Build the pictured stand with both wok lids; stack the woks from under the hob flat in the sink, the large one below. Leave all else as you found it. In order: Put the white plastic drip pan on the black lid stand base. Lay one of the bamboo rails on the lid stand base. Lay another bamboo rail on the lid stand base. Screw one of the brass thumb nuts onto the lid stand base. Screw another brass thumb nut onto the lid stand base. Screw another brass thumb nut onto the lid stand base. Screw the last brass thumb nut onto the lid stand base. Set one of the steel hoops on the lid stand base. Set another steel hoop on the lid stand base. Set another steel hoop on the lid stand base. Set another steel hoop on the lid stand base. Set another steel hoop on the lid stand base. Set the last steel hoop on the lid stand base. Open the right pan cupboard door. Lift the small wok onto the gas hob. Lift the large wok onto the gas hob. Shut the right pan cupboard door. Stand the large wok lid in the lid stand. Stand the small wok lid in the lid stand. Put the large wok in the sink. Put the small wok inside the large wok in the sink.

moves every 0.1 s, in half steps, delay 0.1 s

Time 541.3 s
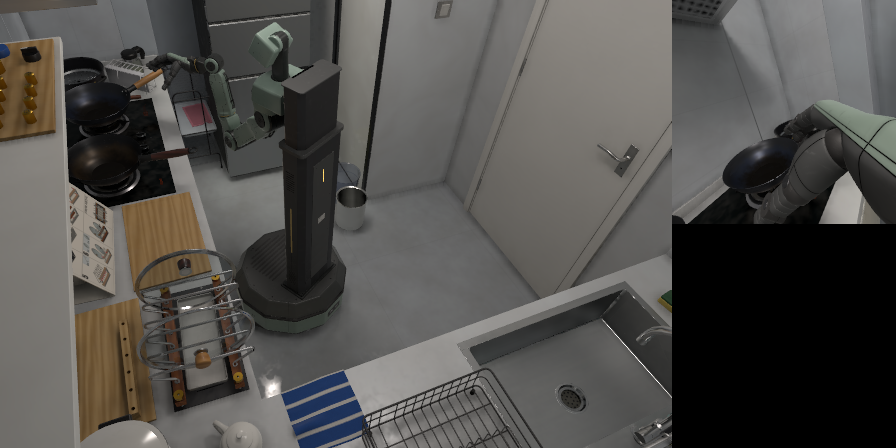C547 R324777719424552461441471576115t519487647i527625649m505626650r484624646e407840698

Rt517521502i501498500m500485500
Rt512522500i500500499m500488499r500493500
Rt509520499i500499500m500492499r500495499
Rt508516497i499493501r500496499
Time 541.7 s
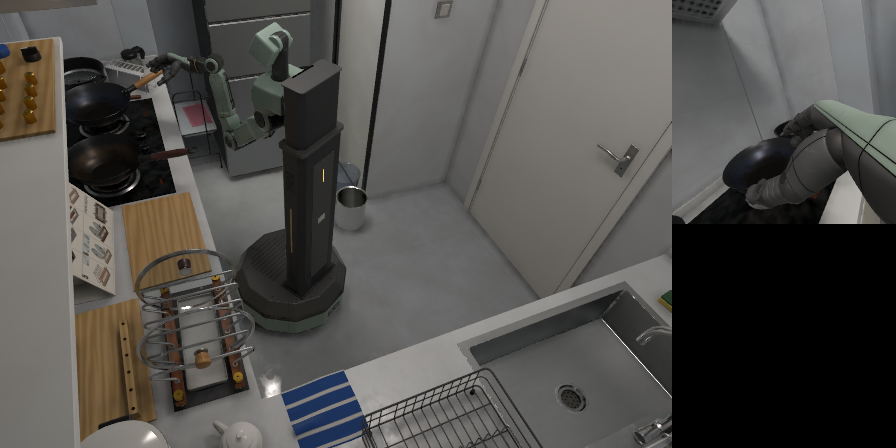C547 R324777719424552461441471576089t540507650i528623649m505608650r484612648e407840698

Rt507509498i499491502m500498500r500496499
Rt507504498r500496499
Rt507501499i500494501r500496499
Rt508501498i500496500
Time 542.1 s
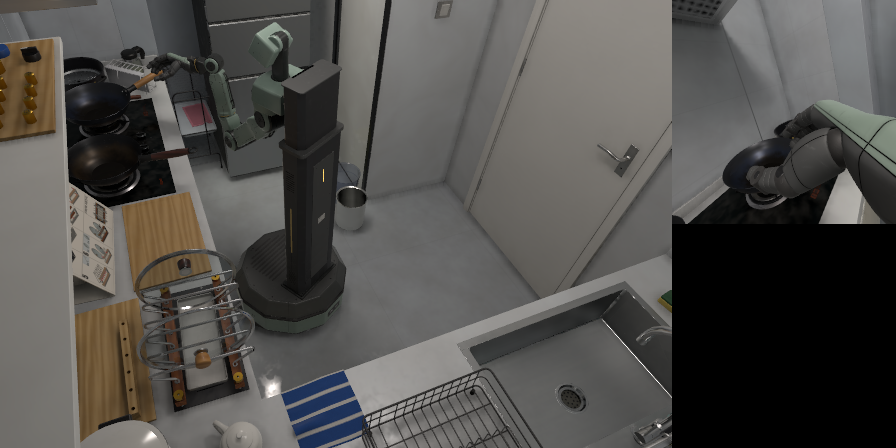C547 R324777719424552461441471576068t550522647i527615651m505604650r484606646e407840698

Rt508501498i500497500
Rt508501498i500497500
Rt507500498i500496500
R493504507502498498500
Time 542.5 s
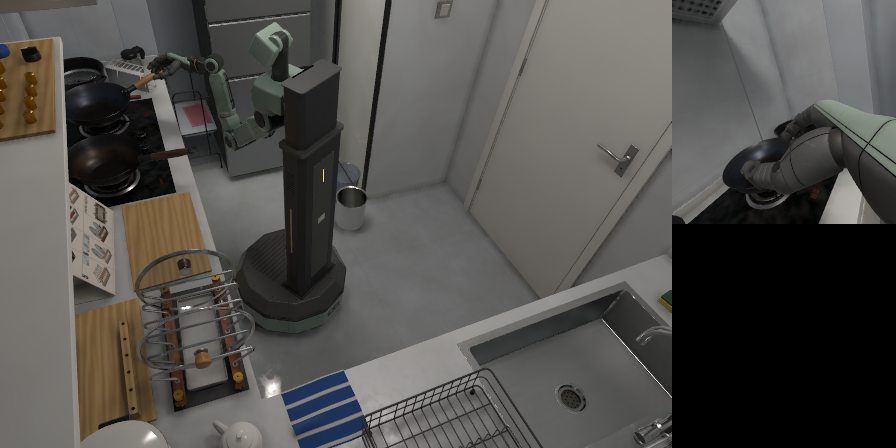C547 R324777719424552461441471576065t560523645i527611651m505604650r484604646e407840698

R475516527509496491500i500497499
R454526549516492486500i500497499
R441534564520490482500i500497499
R436540570524490482500i500497500
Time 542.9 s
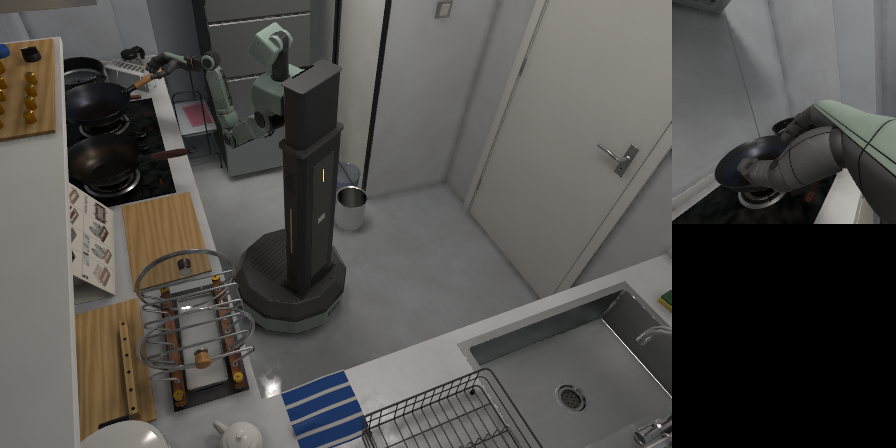C547 R319781725429559462437470572062t565523644i527606650m505604650r484604646e405837700

R436542572526488483500
R434542571524488480500i500499500
R434540571524488480500
R436540570526488483500
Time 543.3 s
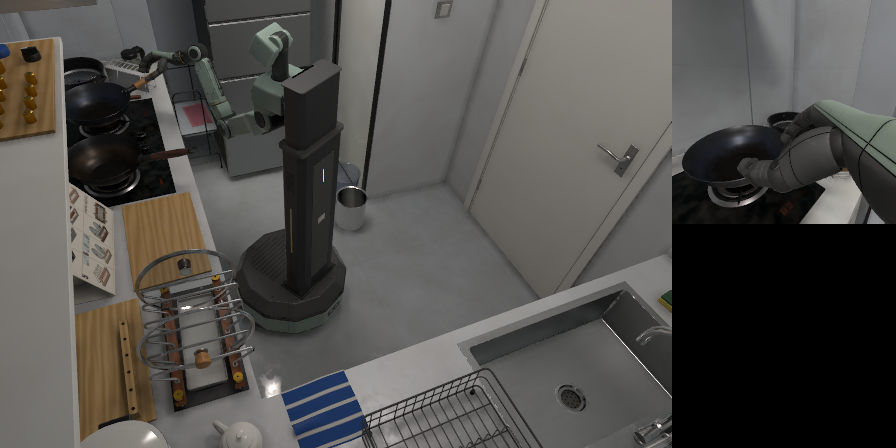C547 R305791741442575467426469559061t565523643i527603650m505604650r484604646e399827705

R441538566526490485500
R443536560524490486500
R450534553521492488500
R459526542517494490500
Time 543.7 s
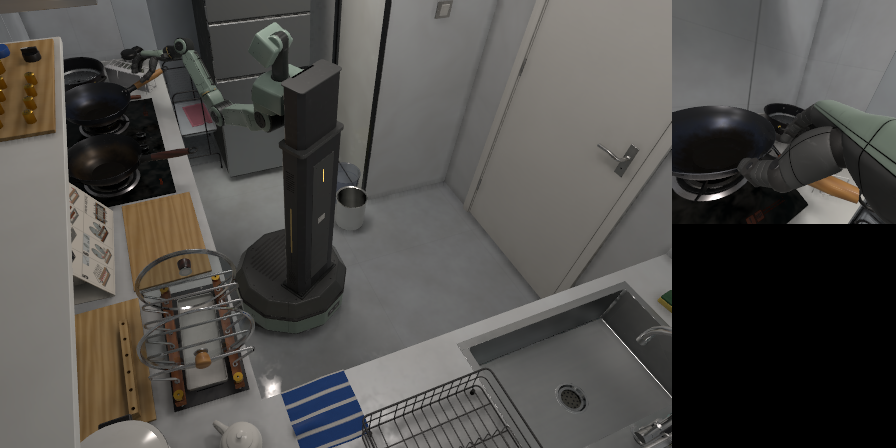C547 R292800755456586476416470546061t565523643i527603650m505604650r484604646e392813710

R478512522511498495500
R495502508
hold
R500500500
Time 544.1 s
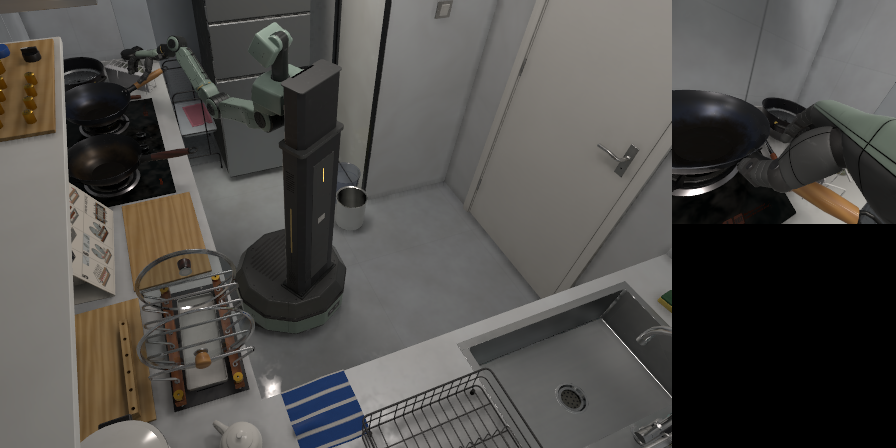C547 R287803761461590482414470541061t565523643i527603650m505604650r484604646e389806711

R496506502
R491524509502504500500
R490542519504506500500
R490554521502504500500
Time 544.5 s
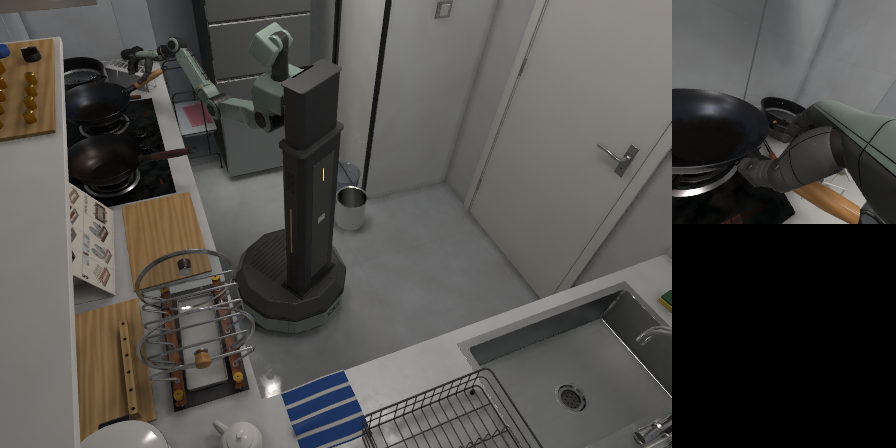C547 R286806762460590483414470542061t565523643i527603650m505604650r484604646e389807711

R492556519
R494554517
R494550515
R495542512
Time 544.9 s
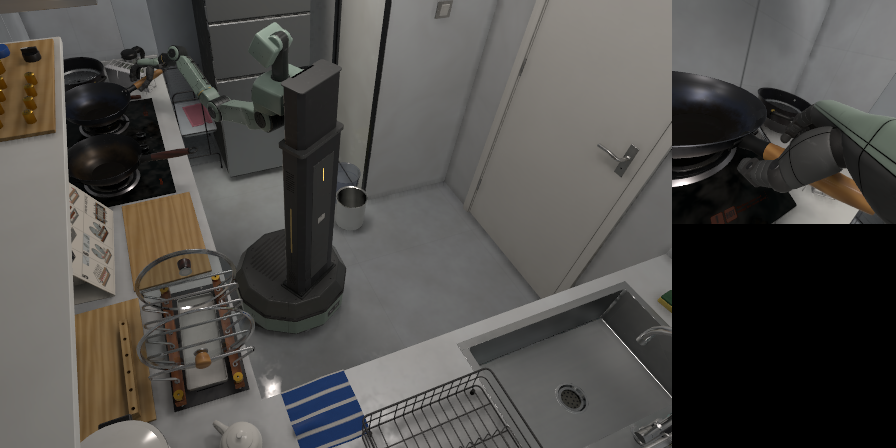C547 R284818767460590484415470543061t565523643i527603650m505604650r484604646e390810710

R497534510
R497530510
R497526508
R498514504
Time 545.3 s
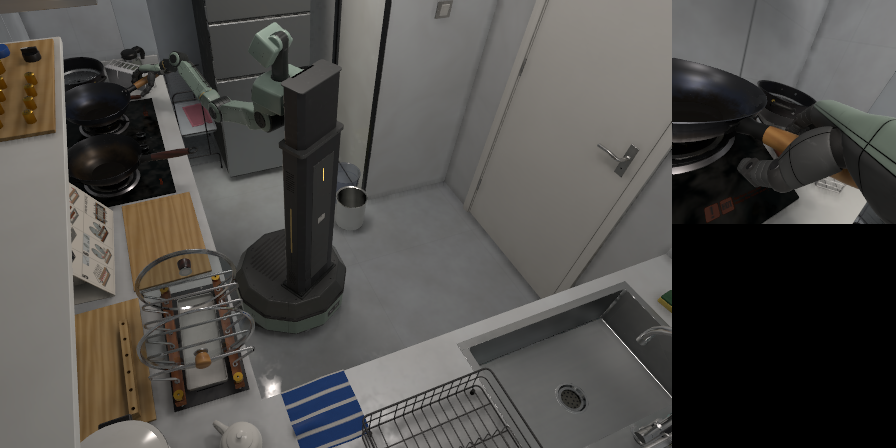C547 R283826769460590484415469543061t565523643i527603650m505604650r484604646e391810710

hold
hold
R500500500
Rt500503500i500488500m500489500r500488500
Rt497517501i501489500m499493502r498490501
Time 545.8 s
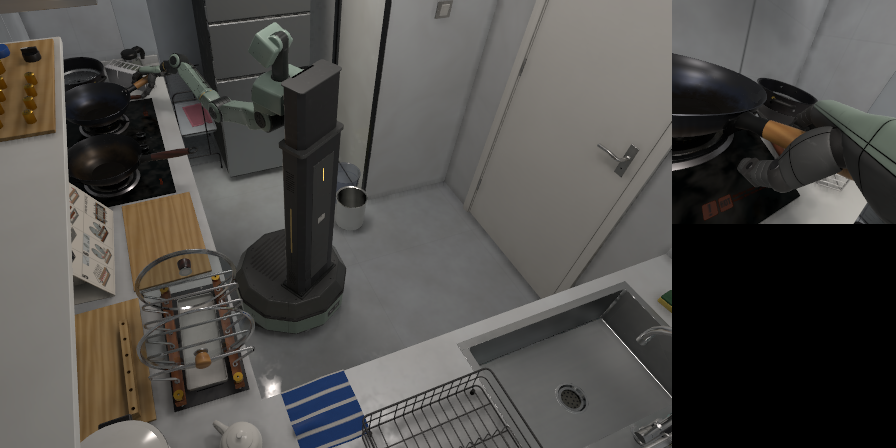C547 R283828770460590485415469543061t565523643i527603650m505604650r484604646e391810710

Rt495529496i501489501m498492502r497489500
Rt494532492i500490500m499491501r498489500
Rt494531489i499490500m500490500r500489500
Rt495528487i499491499m501489499r501490500
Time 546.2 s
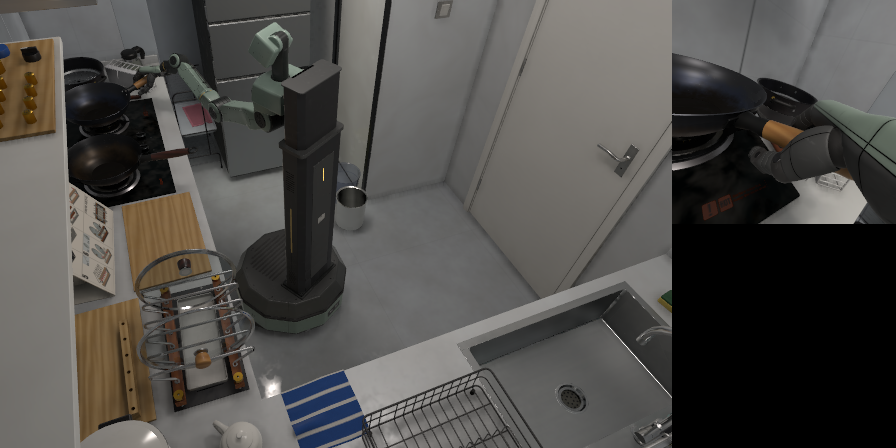C547 R283828770460590485415469543023t560549641i528589651m504593652r481590646e391810710

Rt495524488m501489499r501490499
R500498500500502502500t494526483m500489498r501489498
Rt493526480m500489498r501489498
R500494502t493526477m500489497r501490498
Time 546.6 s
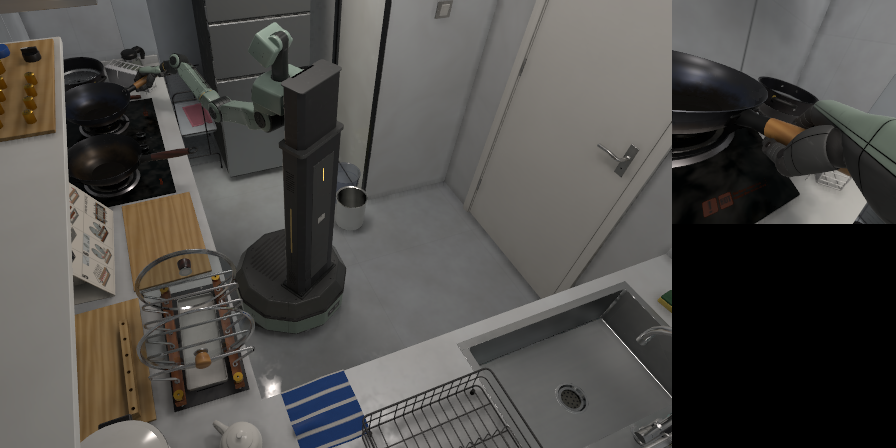C547 R283829770461591486414470542000t553569635i527581650m505579651r483576645e391811710

Rt494525477m501490497r501490498
Rt495523480m501490497r501491498
Rt496521481i501500500m501492498
Rt496521482
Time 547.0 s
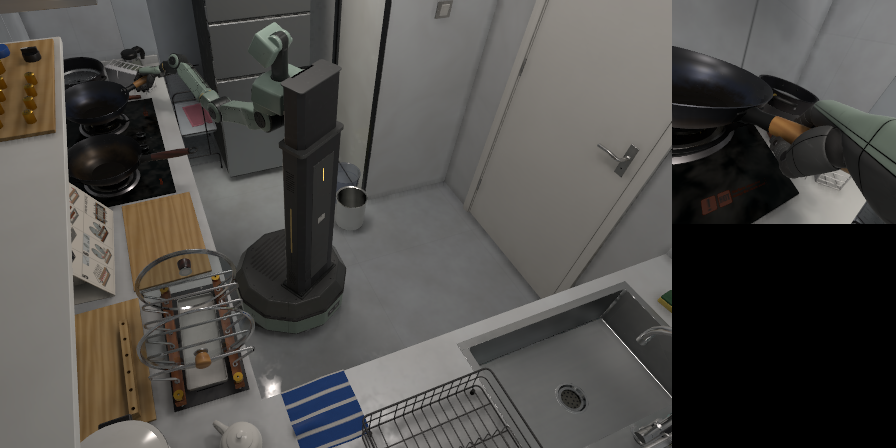C547 R283829770462592487414470542000t546575631i527581650m505565647r484563643e391810710

Ri502497500
Rt498517488i501493501m501490493r502489493
Rt499519485m501488492r502488493
Rt499520484i500493500m500488491r501488492
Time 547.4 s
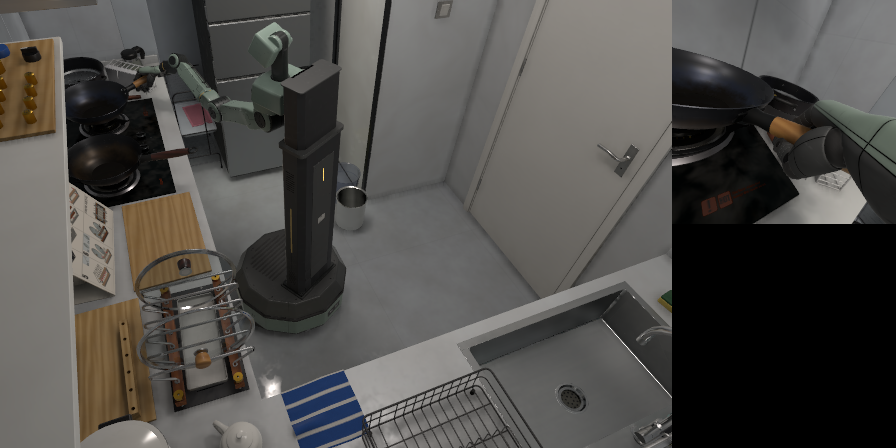C547 R283829770462591486414470542000t541576632i528583651m506558645r485558641e391810710

Rm500489491r501489491
Ri500491498m501489490r501489491
Rt500519484m500490490r501490491
Ri500492499m500491489r501491490
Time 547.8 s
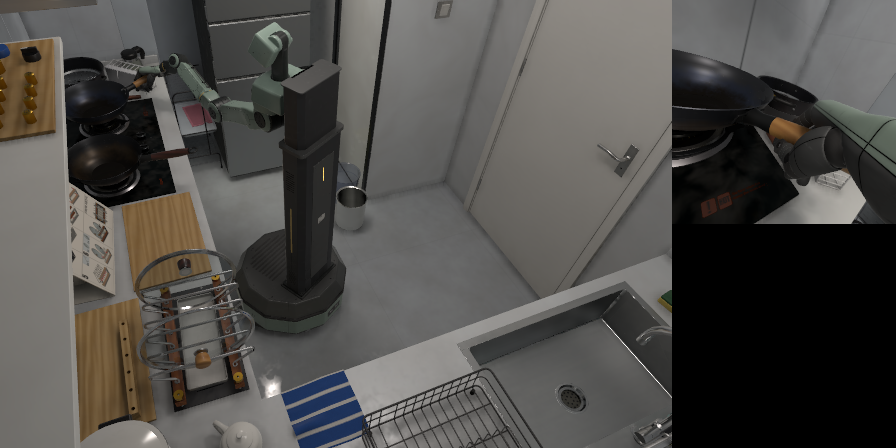C547 R283829770461591486415470543000t540576632i528583651m507542632r487542629e391810710

Rm500491489r501491490
hold
Rt507519483m500494490r501495491
Rm500493488
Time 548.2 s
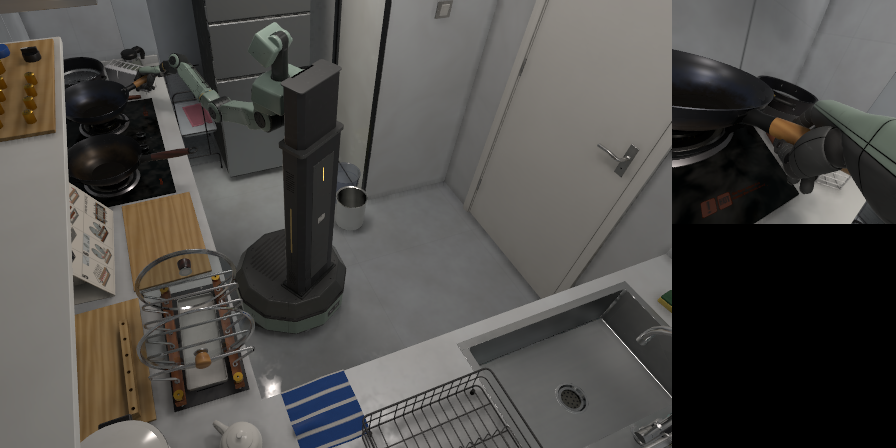C547 R283829770461591486415470543000t540576632i528582651m507535622r488531617e391810710

Rt506519483m500493488r501498494
Rt503519483m500494488r500499495
Rt498513487i499491499m500502498r499504500
Rt498523475i499490498m500502498r500500495
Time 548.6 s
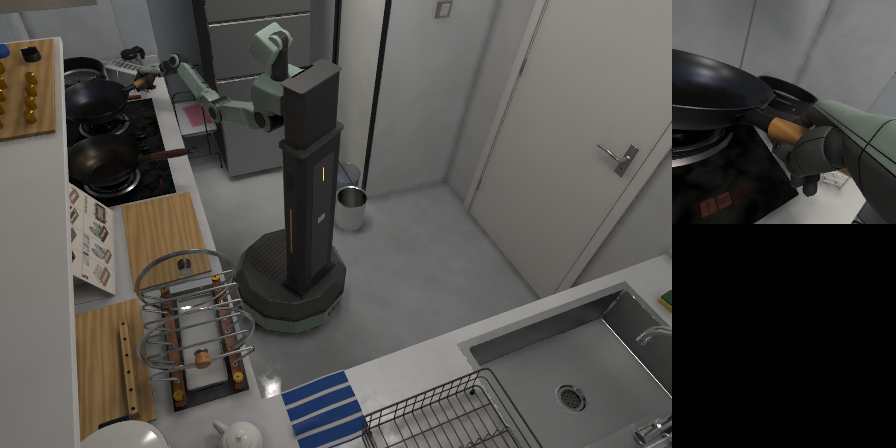C547 R283829770461591486415470543000t542577631i528579651m507530611r489528609e391810710

Rt499524474r500499495
Rt499523474i500492499r501498493
Rr500500495
Rt500522475m500501499r500500496
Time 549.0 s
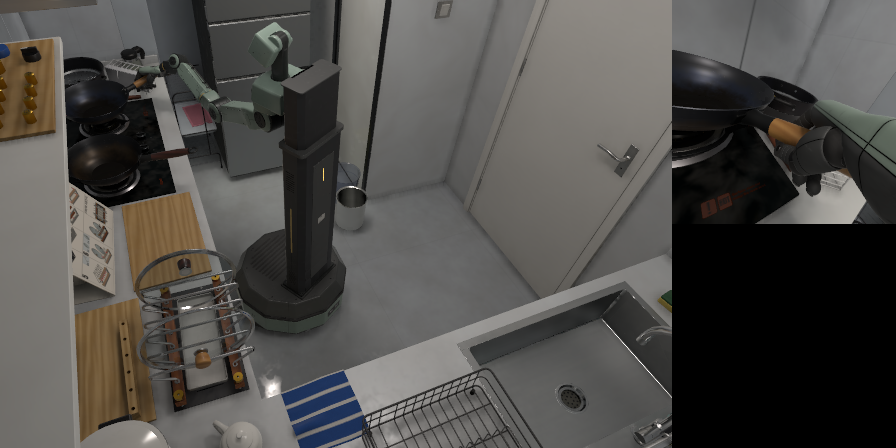C547 R283829770461591486415470543000t539579629i527579651m507532609r489528603e391811710

Rr500501496
Ri500490499r500501496
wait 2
Rt506521475r500501496
Rm500500499r500501496
R500494498m500501498r500501496
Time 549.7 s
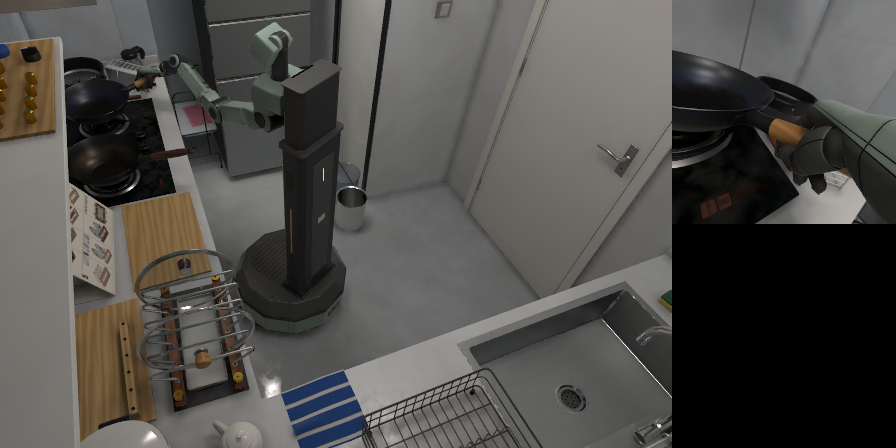C547 R283829770461591486415470543000t538580629i526581653m507533608r489530594e391811710

R500490496r500501496
Rr500501496
R502492498r500502496
R502492498
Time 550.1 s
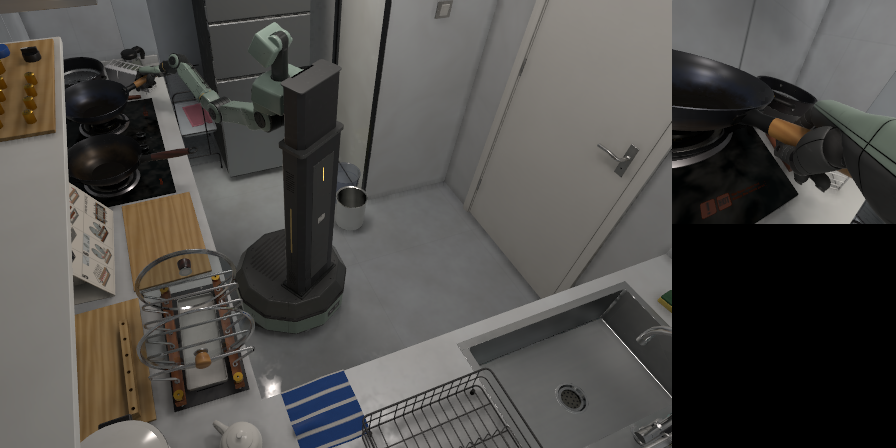C547 R283828770461591487415470543000t539580628i526581653m507534606r489531589e391811710

hold
hold
R500484498493498507500
R500470498491498511500
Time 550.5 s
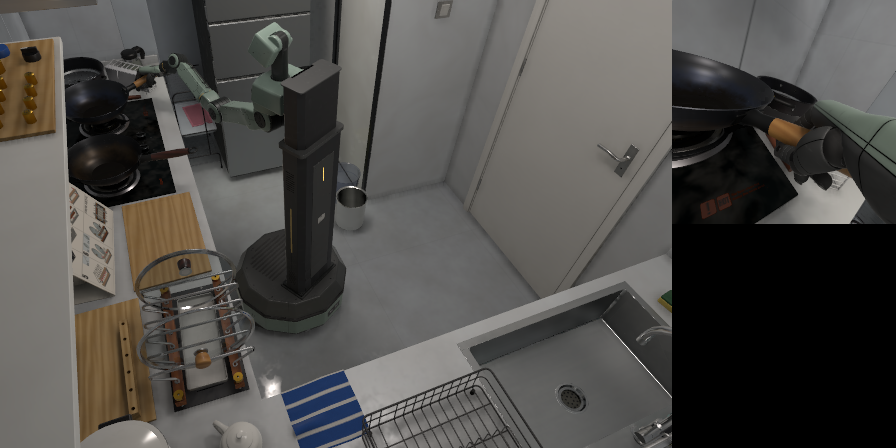C547 R283828770461591487415470543000t539580628i526581653m507534606r489532587e391811710

R500460496489500513500
R502454496486500515500t509522474r499502496
R502448496i501493499
R502444498r499502496
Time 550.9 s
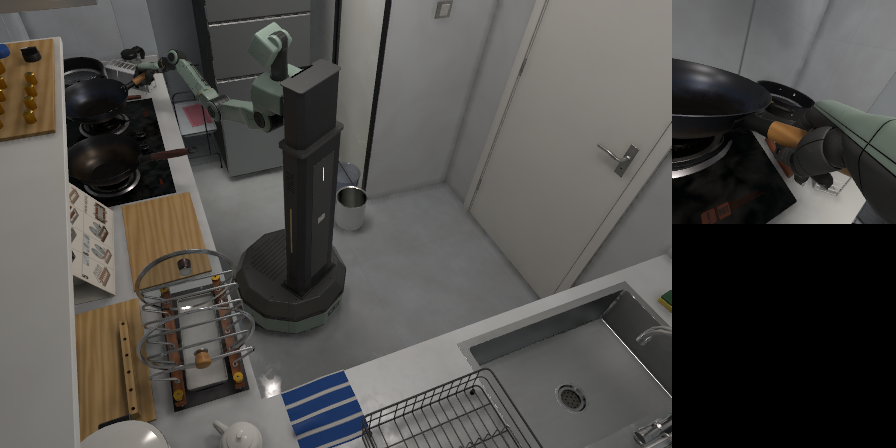C547 R283822769461591486415470543000t538577630i525579652m507534606r488533585e390809711

R504438498484500518500r500502496
R506440499482500520500i500494500r500502496
R506444501r500502497
R504448498484500516500
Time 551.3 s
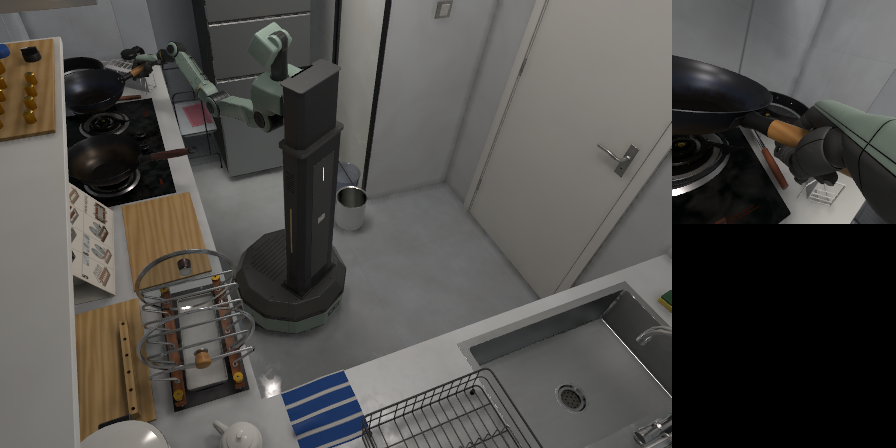C547 R283812769459590484416469544000t539577630i526581653m507534606r488536579e389804712

R504450498486500515500t510524472r500503497
R504448498
R504460498r500503497
R504478498486500517500r499503498
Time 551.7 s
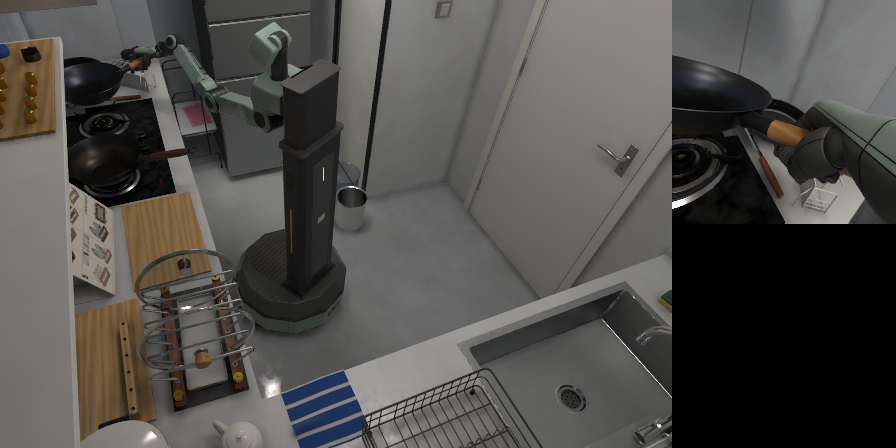C547 R283803770458590484416469544000t540575631i525581654m507534606r488538577e388799714

hold
Ri500493499r499503498
hold
hold
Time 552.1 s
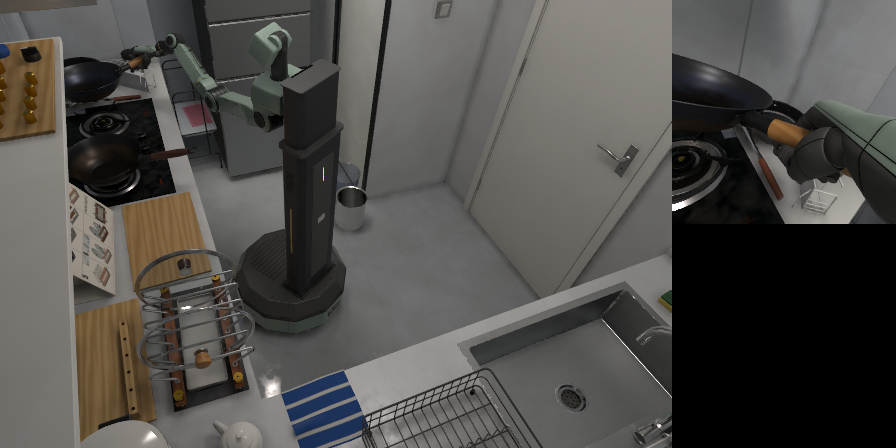C547 R283802770458589483416469544000t541574631i525581654m507534606r487539577e388799714

R504488496
hold
R504490496
R504490496486500517500
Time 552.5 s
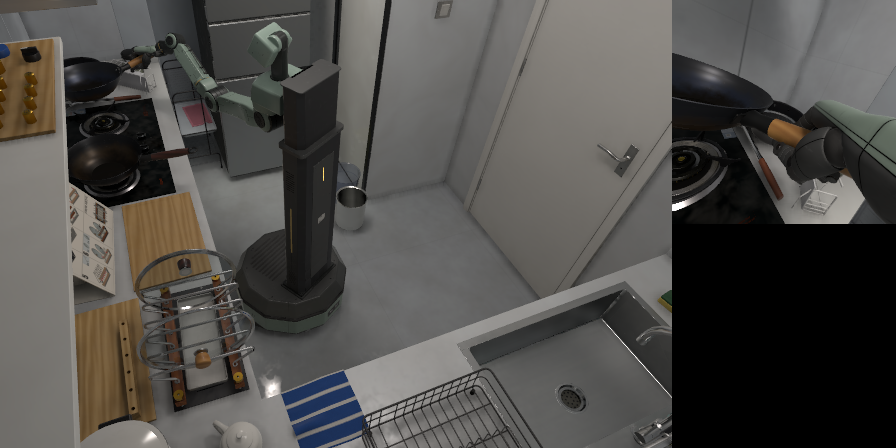C547 R283802769458589483416469544000t542574632i525581653m507534606r487539577e388799714

hold
hold
R506480497492500517500
R509472493498500520500
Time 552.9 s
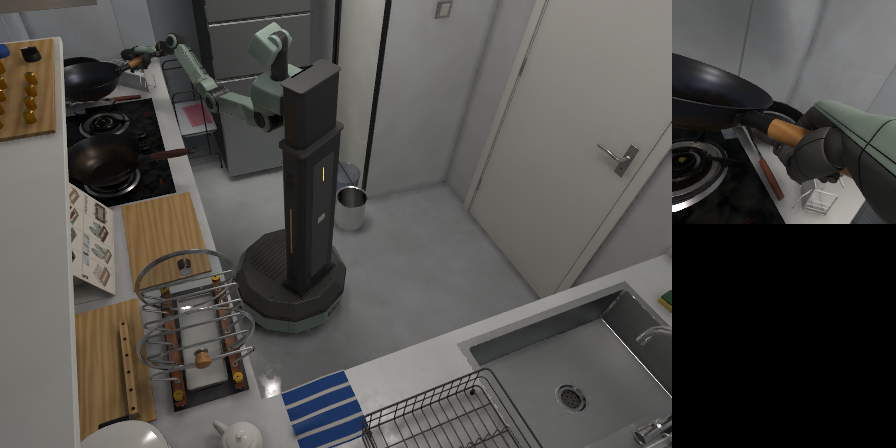C547 R283802769457589484416468544000t542574632i525581653m507534606r487539577e389800714

R511466487500498522500
R516464484500494522500
R525460475494486519500
R538456468490480517500
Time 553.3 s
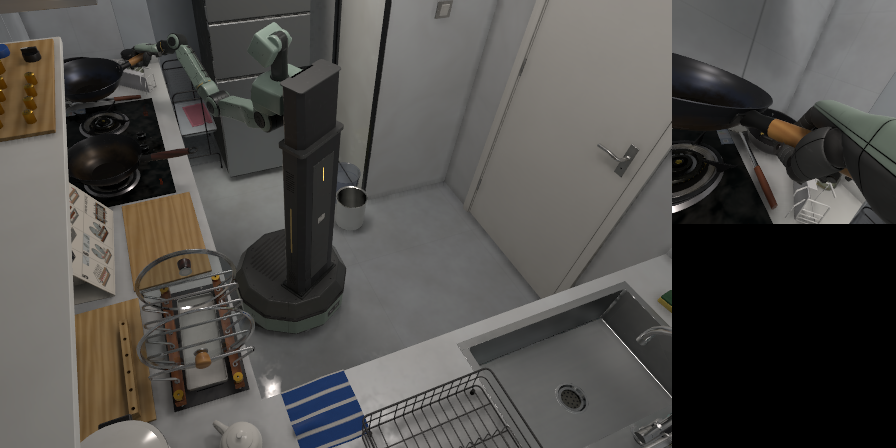C547 R285797767453588491417460538000t542574631i525581653m507534606r487539577e389804712

R549448459488472517500
R557442452486466515500
R562440446484464514500
R560442448484464514500
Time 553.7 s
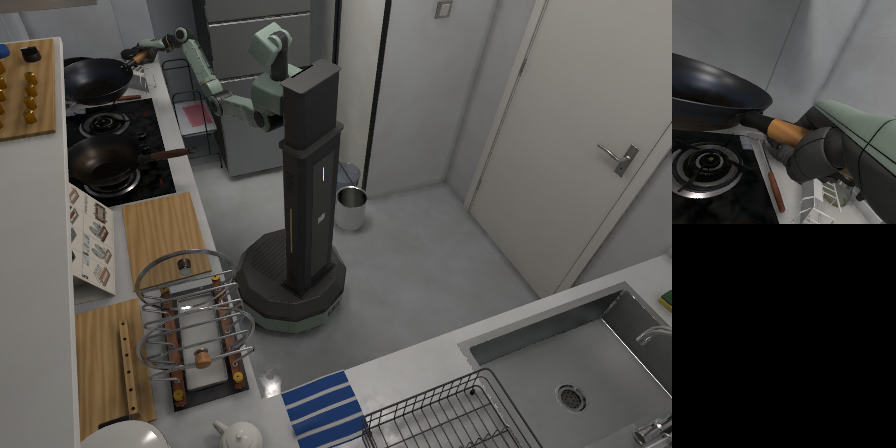C547 R295787757455588483411458520000t542573632i525581653m507534606r487539578e393805715

R555448456485468512500
R544458463483474510500
R526474479
R511488495481496508500
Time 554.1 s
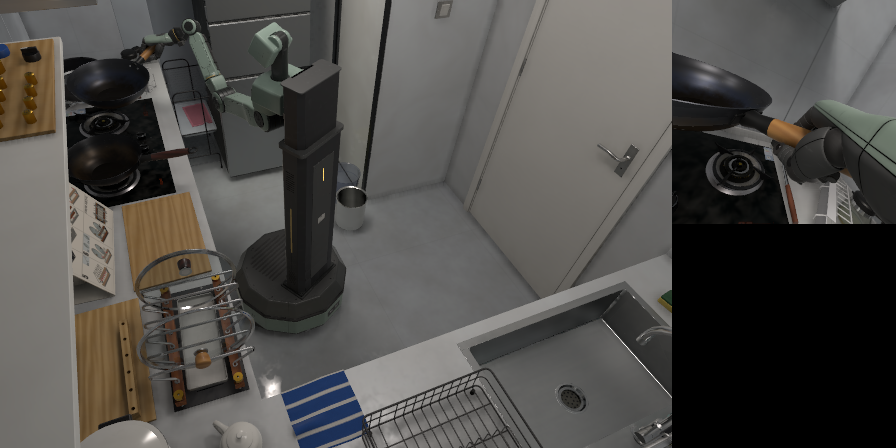C547 R305779748458587475410457500000t543573631i525580653m507534606r487539578e395803719

hold
hold
R502492498479500504500
R504490496477500504500
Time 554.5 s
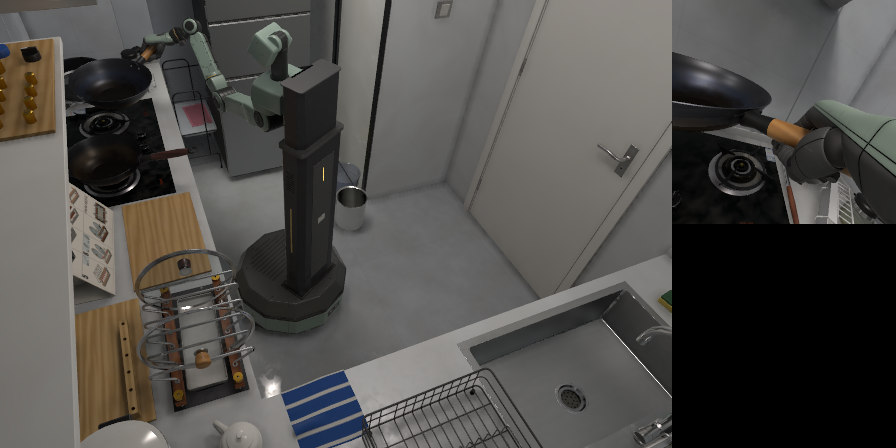C547 R306779748458587474410457499000t543574631i525580653m507534606r487539578e396802719

R504488498477500504500
R504478500e498474504
R504464500e498466500
R504450498t509527471r501502496e498460500
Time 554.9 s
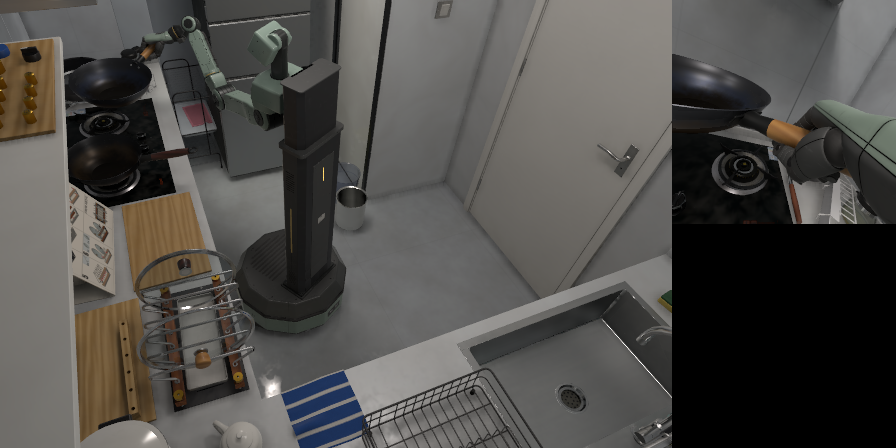C547 R306777748461588473409459500000t542574631i525579653m507534606r487539578e395800719

R504442496481500506500r502502495e498448504
R504432498r502501494e495440506
R504434500r502501493e498442504
R506442499479502508500e500450502
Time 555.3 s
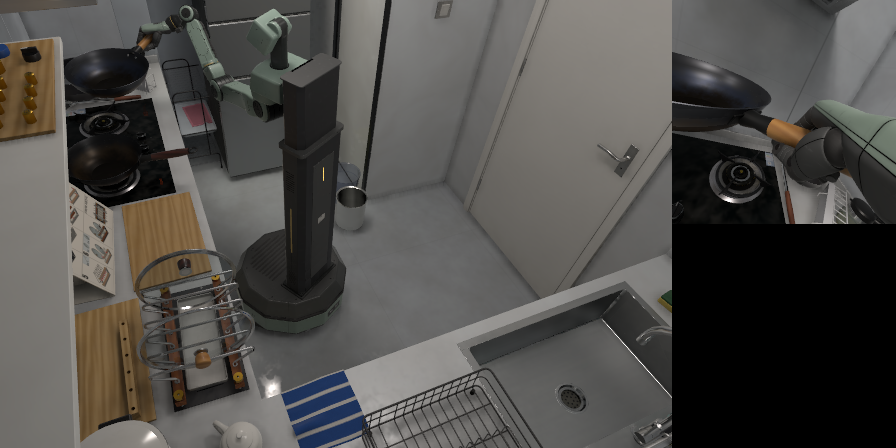C547 R306765748461588473409460500000t543575630i525579653m507534606r488539577e395788719

R506446499e500454502
R504450498e500454502
R504450498e500454502
R504446498e500452502
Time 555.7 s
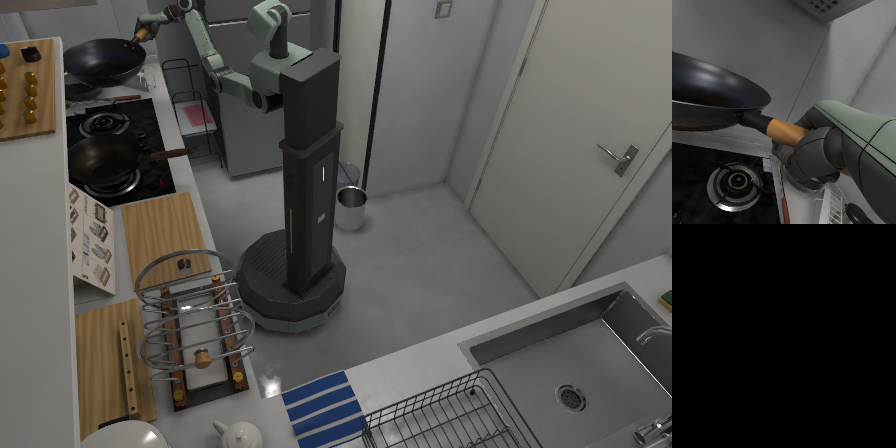C547 R306755748461588472408460501000t543575630i525579653m507534606r489538576e395778719

R504450498e500454502
R504460498e502462498
R504476498
hold
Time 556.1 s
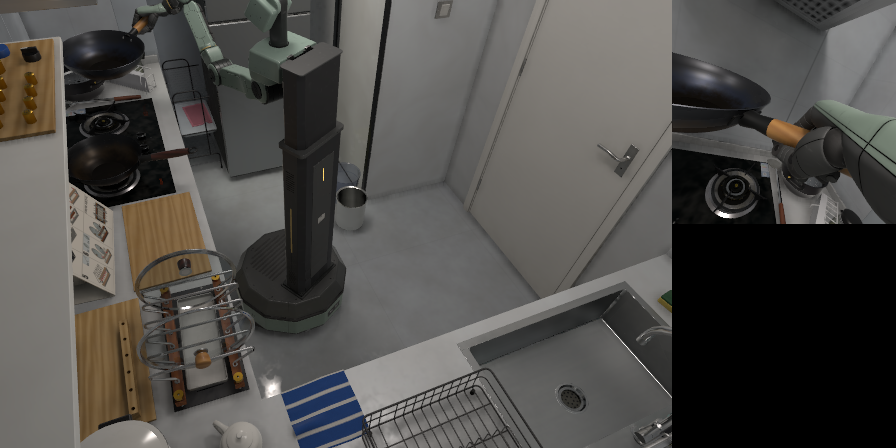C547 R306747748461588472409460501000t543576630i525579653m507534606r489538576e395769719

R504492500
R504488500483500506500
Rt509525471r498503499
Rr497504500
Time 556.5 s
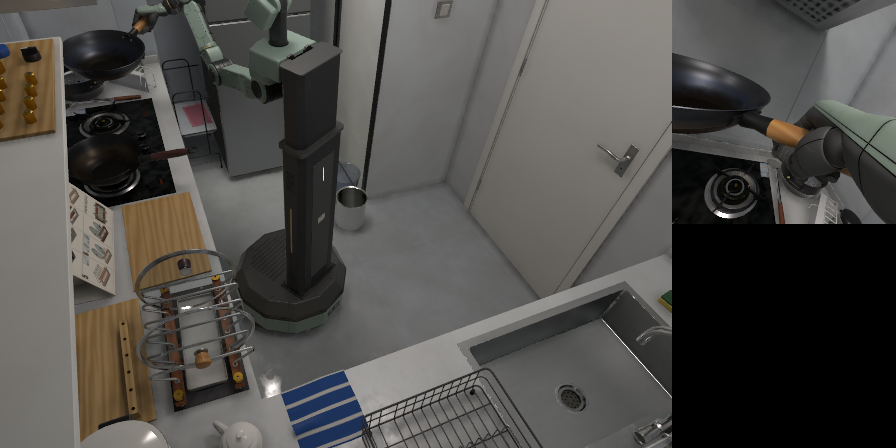C547 R306747748461588473409460501000t543576630i525579653m507534606r489538576e395769719

Rr497504501 B499500501
Rt509525471 B496500503
Rr499503497 B491500505
Rr501502495 B486500506
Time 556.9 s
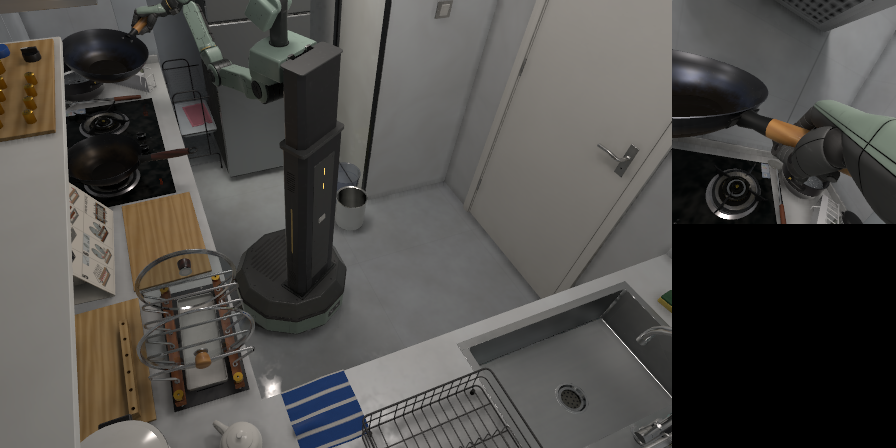C547 R305747745461588472409459500000t544576629i525577653m507534606r486541579e395769718

B481500506
Rt510525471 B477500508
B473500510
B468500511
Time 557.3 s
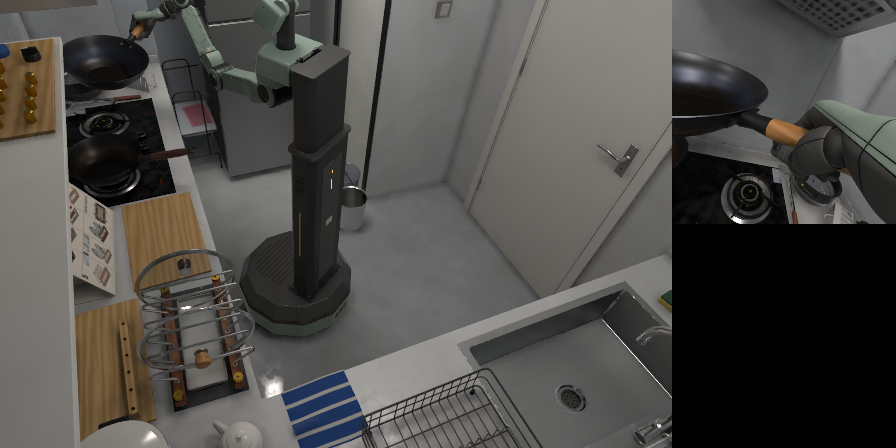C547 R307747732462588470409459495000t544577628i525577653m507534606r486540578e398769710

B464500514
Rt509523472i500496499 B461500517
B457500520
R504490496 B454500523
